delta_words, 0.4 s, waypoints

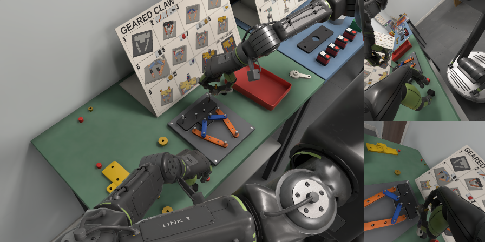R 102 825 685, -2 100 -2, -99 -2 15, 4, tips 18 33 106, 19 59 108, 6 45 63, -10 42 56, -22 42 51. L 39 870 406, 1 100 -1, -71 0 -70, 25, tips 15 -26 125, 23 -67 125, 6 -67 125, -10 -40 66, -21 -39 60. Base. Camera 915, 0 82 57, 100 0 0

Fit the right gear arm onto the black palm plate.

R left 31 down 37 near 30 cw 1 close 4t499503498i500495498m500500500r500500500l501499501 L left 1 open 1t500500500i500500500m500500500r500499500l500499500 B500500500
